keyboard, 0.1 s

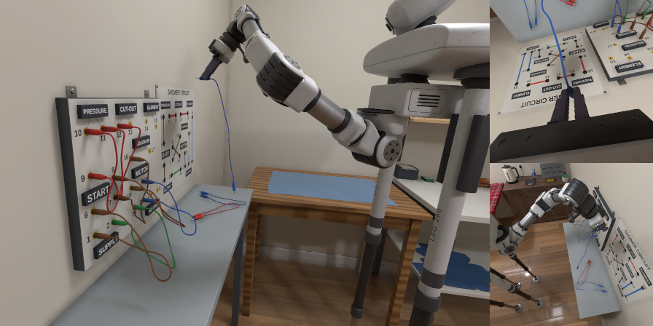R -138 -61 983, -58 81 8, -14 0 -99, 11. Base. Camera 1247, 1 24 97, 100 -6 0

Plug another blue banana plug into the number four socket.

> x10
